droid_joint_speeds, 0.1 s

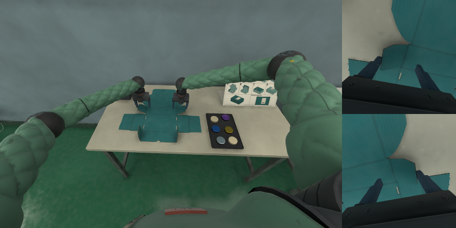R joints 85 39 -115 90 86 -60 67, 817 -233 835, 1 2 -100, -25 -97 -2, 87. L joints 65 21 -81 73 68 -82 37, 886 37 836, 0 -2 -100, -25 -97 2, 87. Torso joints 796. Base. Head -12 48. Camera 143 -19 1553, 65 -14 -75, -21 -98 0

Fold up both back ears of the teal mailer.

[-0.08, 0.10, 0.28, 0.05, 0.22, 0.26, -0.18, 0.57, -0.07, -0.02, 0.27, 0.03, 0.35, 0.04, -0.09, 0.58, 0.000, 0.000, 0.000, 0.00, 0.00, 0.00]
